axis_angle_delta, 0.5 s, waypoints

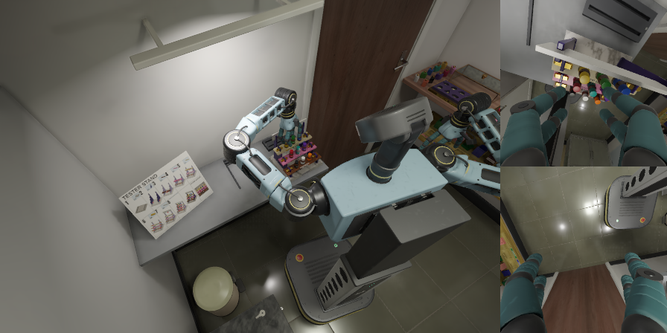R 193 -453 214, 0 1 -100, 2 100 1, 112, tips 19 -66 131, 19 66 131, -19 66 131, -19 -66 131. L 465 82 197, -13 -11 -98, 54 -84 2, 51, tips 19 34 131, 19 -33 131, -19 -33 131, -19 32 131. Base. Camera -241 421 1061, 58 -11 -81, -29 -95 -8

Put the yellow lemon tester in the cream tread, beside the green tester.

right position: 0.0 0.1 0.1; rotation: -0.86 -0.50 0.05 0.1; thumb: 0.0 0.0 0.0; index: 0.0 0.0 0.0; middle: 0.0 0.0 0.0; ring: 0.0 0.0 0.0
left position: -8.0 -5.6 -0.3; rotation: -0.07 -0.34 0.94 43.8; gripper: 5.9; thumb: 0.0 0.4 0.0; index: 0.0 -0.5 0.0; middle: 0.0 -0.5 0.0; ring: 0.0 0.5 0.0
base: 0.0 0.0 0.0
